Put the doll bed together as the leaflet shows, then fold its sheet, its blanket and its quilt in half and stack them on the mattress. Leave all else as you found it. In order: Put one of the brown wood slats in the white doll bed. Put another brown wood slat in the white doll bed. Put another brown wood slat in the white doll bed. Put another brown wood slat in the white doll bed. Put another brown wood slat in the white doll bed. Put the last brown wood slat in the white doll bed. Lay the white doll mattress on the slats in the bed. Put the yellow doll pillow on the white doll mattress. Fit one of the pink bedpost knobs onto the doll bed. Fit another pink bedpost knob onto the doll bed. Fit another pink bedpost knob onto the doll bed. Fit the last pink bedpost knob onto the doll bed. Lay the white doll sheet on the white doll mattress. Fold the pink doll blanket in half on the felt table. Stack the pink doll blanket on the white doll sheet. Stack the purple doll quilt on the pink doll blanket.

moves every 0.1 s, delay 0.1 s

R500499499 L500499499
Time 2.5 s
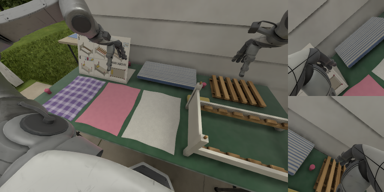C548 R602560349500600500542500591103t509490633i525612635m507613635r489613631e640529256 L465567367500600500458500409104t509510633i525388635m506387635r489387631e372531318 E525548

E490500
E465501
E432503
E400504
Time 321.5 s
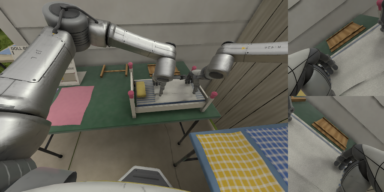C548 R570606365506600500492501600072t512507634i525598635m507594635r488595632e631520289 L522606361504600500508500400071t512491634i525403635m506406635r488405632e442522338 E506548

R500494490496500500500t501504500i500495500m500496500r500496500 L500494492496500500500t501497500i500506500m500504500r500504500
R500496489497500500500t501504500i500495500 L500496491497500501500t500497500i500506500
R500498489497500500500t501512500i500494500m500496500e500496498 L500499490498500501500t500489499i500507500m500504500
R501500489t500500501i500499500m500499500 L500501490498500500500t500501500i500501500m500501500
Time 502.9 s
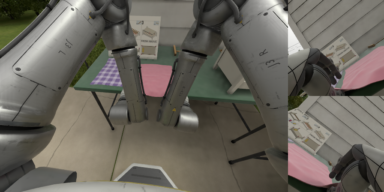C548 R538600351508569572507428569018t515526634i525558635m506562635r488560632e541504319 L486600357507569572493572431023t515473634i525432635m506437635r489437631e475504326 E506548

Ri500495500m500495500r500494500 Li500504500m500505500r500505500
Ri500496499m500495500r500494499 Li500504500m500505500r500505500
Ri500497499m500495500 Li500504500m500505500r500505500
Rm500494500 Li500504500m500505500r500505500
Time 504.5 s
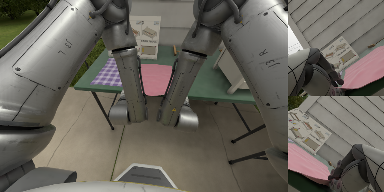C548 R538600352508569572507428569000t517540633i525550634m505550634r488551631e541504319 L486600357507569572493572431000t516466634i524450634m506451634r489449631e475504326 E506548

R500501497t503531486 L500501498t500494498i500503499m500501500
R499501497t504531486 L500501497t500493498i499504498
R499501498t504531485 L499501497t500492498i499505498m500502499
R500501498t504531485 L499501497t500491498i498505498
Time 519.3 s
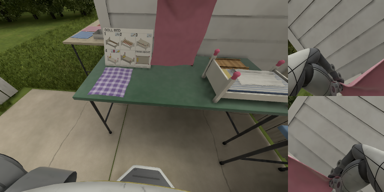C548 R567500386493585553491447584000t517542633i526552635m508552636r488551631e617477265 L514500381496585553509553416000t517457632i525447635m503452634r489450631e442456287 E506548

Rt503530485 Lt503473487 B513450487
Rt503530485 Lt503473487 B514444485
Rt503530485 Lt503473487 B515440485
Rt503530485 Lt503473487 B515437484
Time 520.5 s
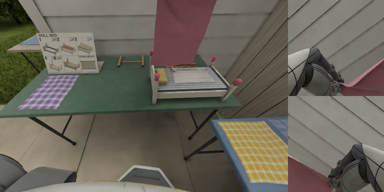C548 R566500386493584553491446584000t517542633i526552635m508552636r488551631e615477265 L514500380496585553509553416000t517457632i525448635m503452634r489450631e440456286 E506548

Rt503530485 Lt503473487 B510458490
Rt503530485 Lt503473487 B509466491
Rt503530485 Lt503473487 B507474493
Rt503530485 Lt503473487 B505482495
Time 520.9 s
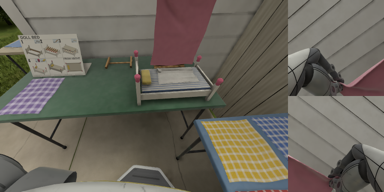C548 R566500386493584553491446584000t517542633i526552635m508552636r488551631e616477265 L513500380496584553509554416000t517457632i525448635m503452634r489450631e441456287 E506548

Rt503530485 Lt503473487 B502490497
Rt503530485 Lt503473487
R497498498500500500500t503530485 Lt503473487
Rt503530485 Lt503473487
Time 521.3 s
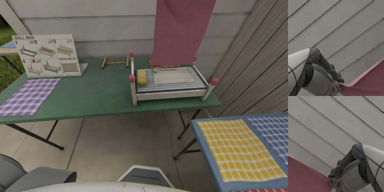C548 R566500386493584553491446584000t517542633i526552635m508552636r488551631e618477265 L513500380496585553509553416000t517457632i525448635m503452634r489450631e443456287 E506548

Rt503530485 Lt503473487
Rt503530485 Lt503473487
Rt503530485 Lt503473487
Rt503530485 Lt503473487
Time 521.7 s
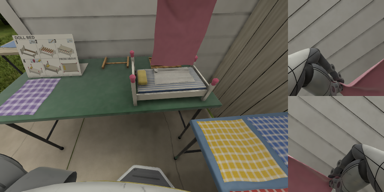C548 R567500386493585553491447584000t517542633i525551635m508552636r488551631e619478265 L514500381496585553509553416000t517457632i525448635m503452634r489450631e444456287 E506548

Rt503530485 Lt503473487
Rt503530485 Lt503473487
Rt503530485 Lt503473487
Rt503530485 Lt503473487
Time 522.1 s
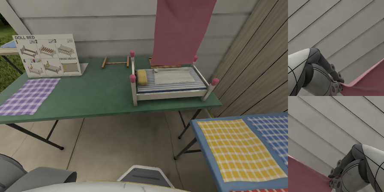C548 R567500386493584553491447584000t517542633i525551635m508552636r488551631e619478265 L514500380496585553509553416000t517457632i525448635m503452634r489450631e444456287 E506548

Rt503530485 Lt503473487
Rt503530485 Lt503473487
Rt503530485 Lt503473487
Rt503530485 Lt503473487
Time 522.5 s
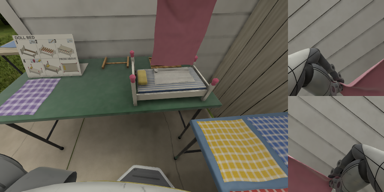C548 R567500386493585553491447584000t517542633i525551635m508552636r488551631e619478265 L514500381496585553509553416000t517457632i525448635m503452634r489450631e444456287 E506548

Rt503530485 Lt503473487
Rt503530485 Lt503473487
Rt503530485 Lt503473487
Rt503530485 Lt503473487
Rt503530485 Lt503473487
Rt503530485 Lt503473487
Rt503530485 Lt503473487
Rt503530485 Lt503473487
Rt503530485 Lt503473487
Rt503530485 Lt503473487
Rt503530485 Lt503473487
Rt503530485 Lt503473487
Rt503530485 Lt503473487
Rt503530485 Lt503473487
Rt503530485 Lt503473487
Rt503530485 Lt503473487
Rt503530485 Lt503473487
Rt503530485 Lt503473487
Rt503530485 Lt503473487
Rt503530485 Lt503473487
Rt503530485 Lt503473487
Rt503530485 Lt503473487
Rt503530485 Lt503473487
Rt503530485 Lt503473487
Rt503530485 Lt503473487
Rt503530485 Lt503473487
Rt503530485 Lt503473487
Rt503530485 Lt503473487
Rt503530485 Lt503473487
Rt503530485 Lt503473487
Rt503530485 Lt503473487
Rt503530485 Lt503473487
Rt503530485 Lt503473487
Rt503530485 Lt503473487
Rt503530485 Lt503473487
Rt503530485 Lt503473487
Rt503530485 Lt503473487
Rt503530485 Lt503473487
Rt503530485 Lt503473487
Rt503530485 Lt503473487
Rt503530485 Lt503473487
Rt503530485 Lt503473487
Rt503530485 Lt503473487
R499499498t503530485 L499500498t503473487
R499500497t503530485 L499501497t503473487
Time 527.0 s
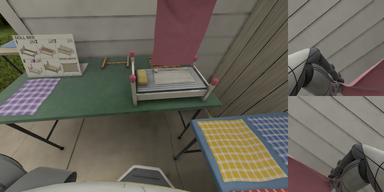C548 R567500386493585553491447584000t517542633i525551635m508552636r488551631e619477265 L514500381496585553509553416000t517457632i525448635m503452634r489450631e444456287 E506548

R500501496t503530485 L500501497t503473487
R500502496499500500500t503530485 L500501496499500500500t503473487
R500502496t503530485 L500502495t503473487
R500503495499500500500t503530485 L500503495499500500500t503473487
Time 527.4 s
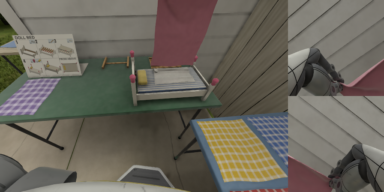C548 R567501385493585552491447584000t517542633i525551635m508552636r488551631e620478264 L514501380496585553509553416000t517457632i525448635m503452634r489450631e444456287 E506548

R501503493499500500500t503530485 L500504494499500500500t503473487
R501504493498500499500t503530485 L501505493498500499500t503473487
R501504492t503530485 L502505493t503473487
R501505492498500500500t503530485 L501505493498501500500t503473487
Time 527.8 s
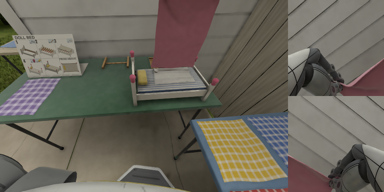C548 R568503383493586551491448585000t517542633i525551635m508552636r488551631e621479263 L515503378496586552509552415000t517457632i525448635m503452634r489450631e444456287 E506548

R502505492t503530485 L501505492498501500500t503473487
R502506492498500500500t503530485 L502506492498500500500t503473487
R502506492t503530485 L502506492498500500500t503473487
R502506492498501499500t503530485 L502506492t503473487
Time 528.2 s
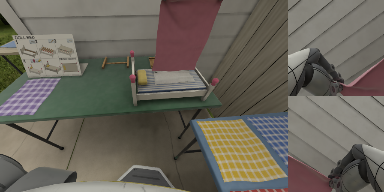C548 R569505380493587549491450586000t517542633i525551635m508552636r488551631e623480261 L516505375497587549509549413000t517457632i525448635m503452634r489450631e445456287 E506548

R501505491498501499500t503530485 L502506492498500499500t503473487
R501505491498500500500t503530485 L502506492t503473487
R502506492498500500500t503530485 L501506492498500500500t503473487
R502506492498500499500t503530485 L502506492498501500500t503473487
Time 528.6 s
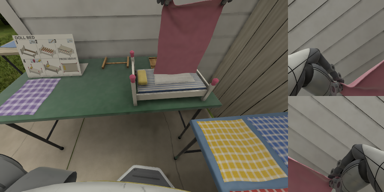C548 R570508377494588547492453588000t517542633i525551635m508552636r488551631e625481259 L518508372497588547509547412000t517457632i525448635m503452634r489450631e445456287 E506548

R501505492498500499500t503530485 L502506492498501500500t503473487
R501505492498500500500t503530485 L501505492498500500500t503473487
R502505492498500500500t503530485 L501505493498500500500t503473487
R502505492498500500500t503530485 L502505493498500500500t503473487
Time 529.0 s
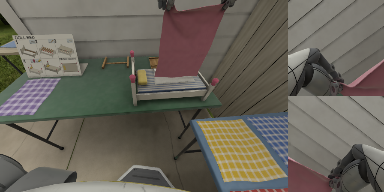C548 R572512373494590544492456589000t517542633i525551635m508552636r488551631e626482257 L519512368497590544508544411000t517457632i525447635m503452634r489450631e446456287 E506548

R501505493498500500500t503530485 L502505493t503473487
R501504493t503530485 L501504493499500499500t503473487
R501504494499500499500t503530485 L500503494499500499500t503473487
R500503495499500499500t503530485e499498498 L500503495499500500500t503473487
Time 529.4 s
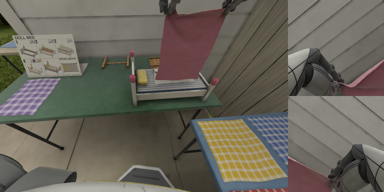C548 R573515371494591542492458590000t517542633i525551635m508552636r488551631e628483255 L521514366498591542508542410000t517457632i525447635m503452634r489450631e446456287 E506548

R499501496499500500500t503530485 L500502496499500500500t503473487
R499500496499500500500t503530485 L500501497t503473487
R500501497t503530485 L500501497t503473487
R500501498t503530485 Lt503473487
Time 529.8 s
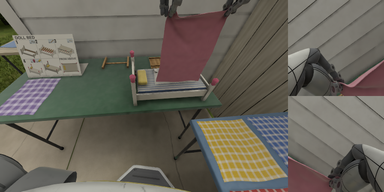C548 R574516369494591541492459591000t517542633i525551635m508552636r488551631e628483254 L521516364498591541509541409000t517457632i525447635m503452634r489450631e447456287 E506548

R499500498t503530485 Lt503473487
Rt503530485 Lt503473487
Rt503530485 Lt503473487
Rt503530485 Lt503473487
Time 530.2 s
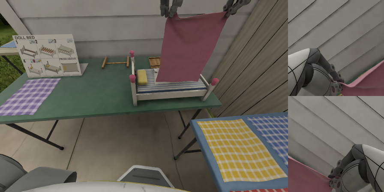C548 R574516369494591541492459591000t517542633i525551635m508552636r488551631e628483254 L521516364498591541509541409000t517457632i525447635m503452634r489450631e447456287 E506548

Rt503530485 Lt503473487
Rt503530485 Lt503473487
Rt503530485 Lt503473487
Rt503530485 Lt503473487
Rt503530485 Lt503473487
Rt503530485 Lt503473487
Rt503530485 Lt503473487
Rt503530485 Lt503473487
Rt503530485 Lt503473487
Rt503530485 L498500499t503473487
R499500499t503530485 L498501499t503473487
R499502499t503530485 L499503499t503473487
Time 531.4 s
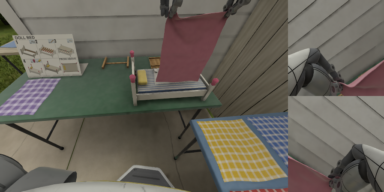C548 R574516369494591541492459591000t517542633i525551635m508552636r488551631e628483254 L521516364498591541509541409000t517457632i525447635m503452634r489450631e447456287 E506548

R499503499t503530485 L499504499t503473487
R499503499t503530485 L499505499t503473487
R498504499t503530485 L499506499499500500500t503473487
R498505500t503530485 L498507500t503473487e504501503
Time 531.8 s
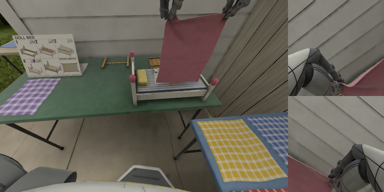C548 R574518369494591541492459591000t517542633i525551635m508552636r488551631e629484254 L521518364498591541509541409000t517457632i525447635m503452634r489450631e447456287 E506548

R498506502499500500500t503530485 L498508501t503473487e504502503
R498506503t503530485 L498508502t503473487e503503505
R498507504t503529485 L498508504499500500500t503473487e502504507
R498507505499500500500t503529485 L498507506t503473487
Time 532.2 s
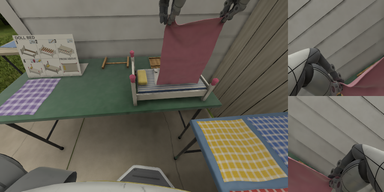C548 R574521370494592540492460591000t517542633i525551635m508552636r488551631e628484256 L521522365498591540508540409000t517457632i525447635m503452634r489450631e449457288 E506548

R498508506t503529486 L498508507499500499500t503473487
R498508507499500500500t503529486 L498508508499500499500t503473487
R498508508t503529486 L497508508499500500500t503473487
R498508509499500499500t503529486 L497508508499500500500t503473487
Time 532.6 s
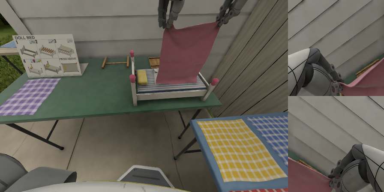C548 R573525373494592538492461592000t517542633i525551635m508552636r488551631e627484259 L521526368498592539509539408000t517457632i525447635m503452634r489450631e449458291 E506548

R498508509t503529486 L498509509t503473487
R498509509t503529486 L498510510499500499500t503473487
R498509510499500500500t503529486 L498509510t503473487
R498509510t503529486 L498509510499500500500t503473487
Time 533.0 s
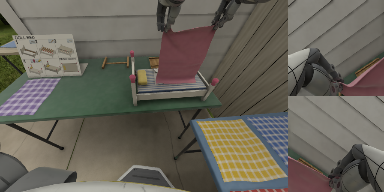C548 R573529377495593537491463592000t517542633i525551635m508552636r488551631e626484263 L521530372498593537509537408000t517457632i525447635m503452634r489450631e450461295 E506548

R498510510499500500500t503529486 L498509510t503473487
R497509510t503529486 L498510510499501500500t503473487
R497509510499500500500t503529486 L497510510t503473487
R497509511t503529486 L497510511499500499500t503473487
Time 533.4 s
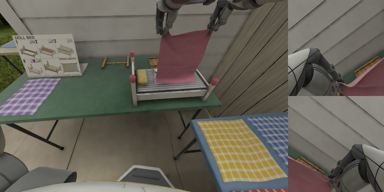C548 R573534382495593535491464593000t517542633i525551635m508552636r488551631e624485268 L520535378498593535508535407000t517457632i525447635m503452634r489450631e450464299 E506548

R498510511499500500500t503529486e492501515 L497510511t503473487
R498510511499500499500t503529486 L497510511498500500500t503473487
R497510511499500499500t503529486 L498510511t503473487
R497510511499501500500t503529486 L498510512499500499500t503473487
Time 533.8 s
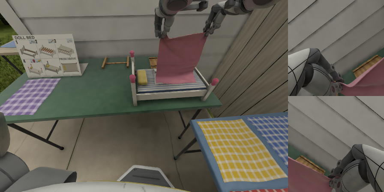C548 R572538387495594533491466594000t517543633i526551635m508552636r488551631e621485273 L520539382499594534508534406000t517457632i525447635m503452634r489450631e450467304 E506548

R498510511499500500500t503529486 L498510512499500499500t503473487e505509510
R498510511499500500500t503529485 L497510511499500500500t503473487
R498510511499500500500t503529485 L498510510499500500500t503473487
R498510511499500500500t503529486 L497510511499500500500t503473487
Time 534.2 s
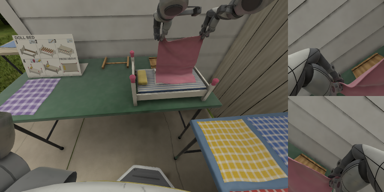C548 R572544393495595531491468595000t517543633i526552635m508552636r488551631e619487279 L519545388499595531508531405000t517457632i525447635m503452634r489450631e452471307 E506548

R497509511499500500500t503529486 L497510511499500500500t503473487
R497509511499500499500t503529486 L498509511499500499500t503473487
R498508510499500499500t503529486 L498509510499500499500t503473487
R498509509499500500500t503529486 L498509509499500500500t503473487
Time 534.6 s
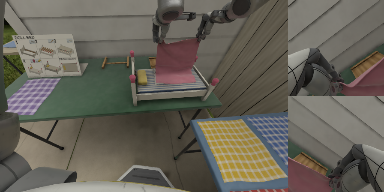C548 R571548398496596529491470595000t517543633i526552635m508552636r488551631e616490285 L519550393499596529509529405000t517457632i525447635m503452634r489450631e452475311 E506548

R498508509t503529486 L497508509499500500500t503473487
R498508509499500500500t503529486 L498508509t503473487
R498508509t503529486 L498508509499500499500t503473487
R498508508499500500500t503529486 L498508509t503473487
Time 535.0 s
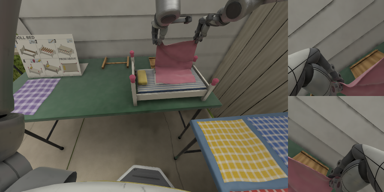C548 R571552402495596528491472596000t517543633i526552635m508552636r488551631e615493289 L518553397499596528509528404000t517457632i525447635m503452634r489450631e453478315 E506548

R498507508t503529486 L498508509499500500500t503473487
R498508508t503529486 L497508508t503473487
R498508509499500499500t503529486 L498507509t503473487
R498507508t503529486 L498507508499500499500t503473487
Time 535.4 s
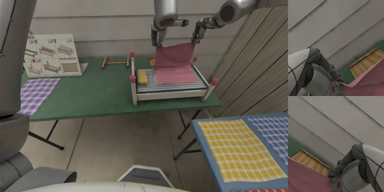C548 R570557407495596526491473596000t517543633i526552635m508552636r488551631e613496294 L518558402499597526509526404000t517457632i526447635m503452634r489450631e453482318 E506548

R497506508t503529486 L498507507t503473487
R498505506500500500500t503529486 L497506507t503473487
R499504504t503529486 L498505505500500500500t503473487
R498503503t503529486 L499502503t503473487
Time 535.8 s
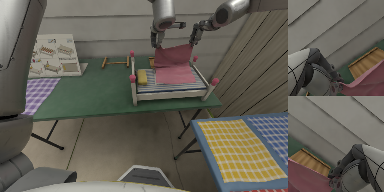C548 R570560411496597525491475596000t517543633i526552635m508552636r488551631e612499297 L518561406500597525509525404000t517457632i526447635m503452634r489450631e453486321 E506548

R498502502500500500500t503529486 L499501501t503473487
Rt503529486 Lt503473487
Rt503529486 Lt503473487
Rt503529486 L499499499t503473487
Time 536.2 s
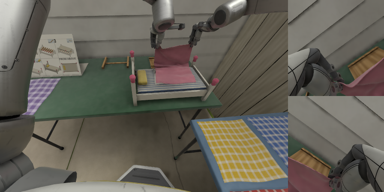C548 R570561412496597524491475596000t517543633i526552635m508552636r488551631e611500299 L517563407500597525509525404000t517457632i526447635m503452634r489450631e454487322 E506548

Rt503529486 L499499499499500500500t503473487
Rt503529486 Lt503473487
Rt503529486 Lt503473487
Rt503529486 Lt503473487
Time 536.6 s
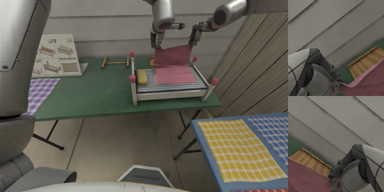C548 R570561412496597525491475596000t517543633i526552635m508552636r488551631e611500299 L518563407500597524509524403000t517457632i526447635m503452634r489450631e453487322 E506548

Rt503529486 Lt503473487
Rt503529486 Lt503473487
Rt503529486 Lt503473487
Rt503529486 Lt503473487
Rt503529486 Lt503473487
Rt503529486 Lt503473487
Rt503529486 Lt503473487
Rt503529486 Lt503473487
Rt503529486 Lt503473487
Rt503529486 Lt503473487
Rt503529486 Lt503473487
Rt503529486 Lt503473487
Rt503529486 Lt503473487
Rt503529486 Lt503473487
Rt503529486 Lt503473487
Rt503529486 Lt503473487
Rt503529486 Lt503473487
Rt503529486 Lt503473487
Rt503529486 Lt503473487
Rt503529486 Lt503473487
Rt503529486 Lt503473487
Rt503529486 Lt503473487
Rt503529486 Lt503473487
Rt503529486 Lt503473487
Rt503529486 Lt503473487
Rt503529486 Lt503473487
Rt503529486 Lt503473487
Rt503529486 Lt503473487
Rt503529486 Lt503473487
Rt503529486 Lt503473487
Rt503529486 Lt503473487
Rt503529486 Lt503473487
Rt503529486 Lt503473487
Rt503529486 Lt503473487
Rt503529486 Lt503473487
Rt503529486 Lt503473487
Rt503529486 Lt503473487
Rt503529486 Lt503473487
Rt503529486 Lt503473487
Rt503529486 Lt503473487
Rt503529486 Lt503473487
Rt503529486 Lt503473487
Rt503529486 Lt503473487
Rt503529486 Lt503473487
Rt503529486 Lt503473487
Rt503529486 Lt503473487
Rt503529486 Lt503473487
Rt503529486 Lt503473487
Rt503529486 Lt503473487
Rt503529486 Lt503473487
Rt503529486 Lt503473487
Rt503529486 Lt503473487
Rt503529486 Lt503473487
R499500497499500500500t503529486 L499500498t503473487
R499501496t503529486 L499501496t503473487
R499502494t503529486 L499502495t503473487
R499502493t503529486 L499502494t503473487
R499503492t503529486e498498500 L499503492499500500500t503473487
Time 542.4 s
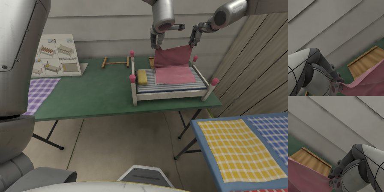C548 R570562411496597524491476597000t517543633i526552635m508552636r488551631e612500298 L518563406500597524509524403000t517457632i526447635m503452634r489450631e453487322 E506548

R499505491499500499500t503529486 L499504491t503473487
R499505490t503529486 L499505491t503473487
R500506489499500500500t503529486 L500506490t503473487
R500507489499500500500t503529486 L500506490499500500500t503473487
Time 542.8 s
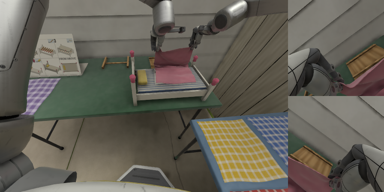C548 R570565408496597523491477597000t517543633i526552635m508552636r488551631e612498296 L518565403500597523509523403000t517457632i526447635m503452634r489450631e454486321 E506548

R500508489499500500500t503529486 L500507490t503473487
R499507489t503529486 L499508490t503473487
R499508488t503529486 L499508490499500500500t503473487e505500500
R500508488t503529486 L500507490t503473487e505500500
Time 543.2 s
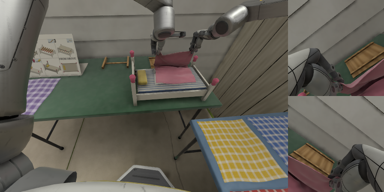C548 R571568404496597522491478597000t517543633i526552635m508552636r488551631e613497294 L518568400499597523509522403000t517457632i526447635m503452634r489450631e454486321 E506548

R500509488499500500500t503529486e504504499 L500508489t503473487
R500509489t503529486e506508500 L499508490t503473487
R500509489t503529486e506508500 L500508490t503473487
R499508489499500499500t503529486 L500508490t503473487
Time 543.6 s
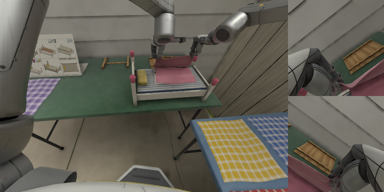C548 R571573399496598522491478597000t517543633i526552635m508552636r488551631e615497293 L518573395500598522509522403000t517457632i526447635m503452634r489450631e456485320 E506548

R499508489t503529486 L499508490499500500500t503473487
R499508489t503529486 L499508490t503473487
R499508489t503529486 L500508490t503473487
R500508489t503529486 L500507491t503473487
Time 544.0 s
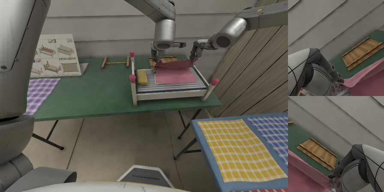C548 R571576395497598521491479597000t517543633i526552635m508552636r488551631e616497291 L519576392500598521509521403000t517457632i526447635m503452634r489450631e457485319 E506548

R500507490t503529486e506507499 L500507491t503473487
R499507490t503529486e507510500 L500507491t503473487
R499508491t503529486e506508500 L500507492t503473487
R499507491t503529486e503505501 L499507492t503473487
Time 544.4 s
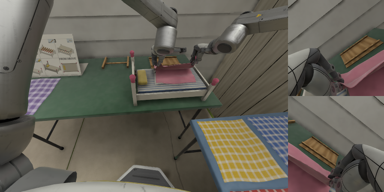C548 R572580391496598521491479597000t517543633i526552635m508552636r488551631e618498290 L519580388500598521509521403000t517457632i526447635m503452634r489450631e459485319 E506548

R499506491t503529486e502503500 L499507492t503473487
R499506491t503529486e501503501 L499506492t503473487
R500507491t503529486e501503501 L500507492t503473487
R500507491t503529486 L500507492t503473487
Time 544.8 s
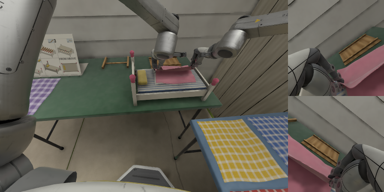C548 R572583388497598521491479597000t517543633i526552635m508552636r488551631e620499289 L519583385500598521509521403000t517457632i526447635m503452634r489450631e460485319 E506548

R499506492t503529486 L499507493t503473487
R499506492t503529486 L499505493t503473487
R499505493t503529486 L499505494t503473487
R499504494t503529486 L499504495t503473487
